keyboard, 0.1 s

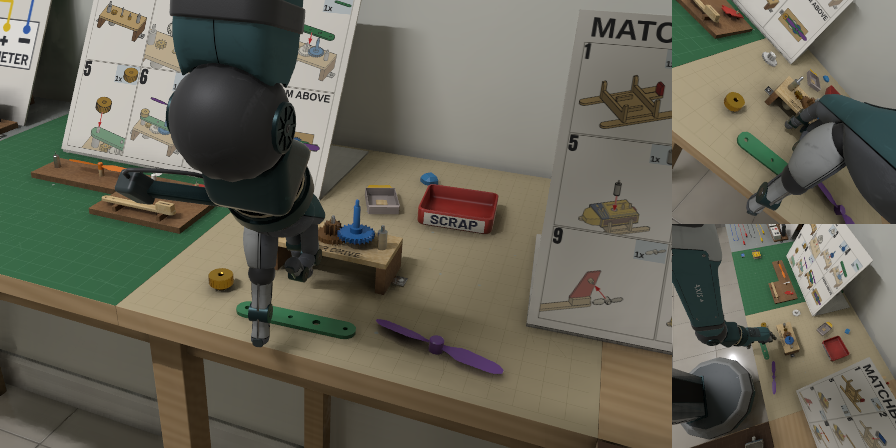R -39 339 504, 0 100 0, 33 0 94, 67, tips 15 -8 124, 18 104 125, 6 43 80. Base. Camera 364, 1 46 89, 100 -2 0

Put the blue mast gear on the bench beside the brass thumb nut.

> z4 middle 1 0 -3
